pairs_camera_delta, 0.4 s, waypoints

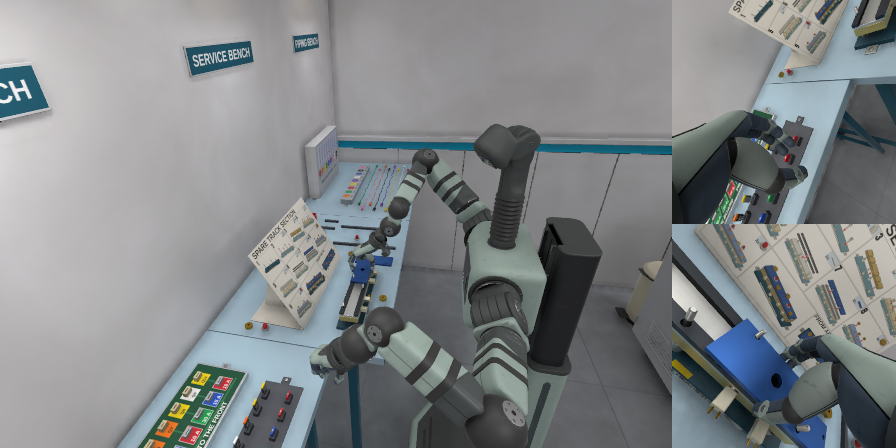R 96 163 1302, 7 88 47, -96 -7 26, 53, tips 13 7 105, 20 72 105, 5 73 105, -9 36 47. L -12 343 816, 6 88 48, 76 27 -59, 24, tips 13 -21 104, 19 -57 105, 5 -57 105, -8 -34 55. Base. Camera 842, -6 -88 -48

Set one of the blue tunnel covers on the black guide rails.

R: position x=+0 y=+1 z=+0 grip=+15 thumb thumb_x=+0 thumb_y=-9 thumb_z=+0 index index_x=+0 index_y=+8 index_z=+0 middle middle_x=+0 middle_y=+8 middle_z=+0 ring ring_x=+0 ring_y=-2 ring_z=+2 | L: position x=+0 y=+0 z=+0 rotation rx=-0.1 ry=+0.0 rz=+0.0 grip=+1 thumb thumb_x=+0 thumb_y=+0 thumb_z=+0 index index_x=+0 index_y=+0 index_z=+0 middle middle_x=+0 middle_y=+0 middle_z=-1 ring ring_x=+0 ring_y=+0 ring_z=+0
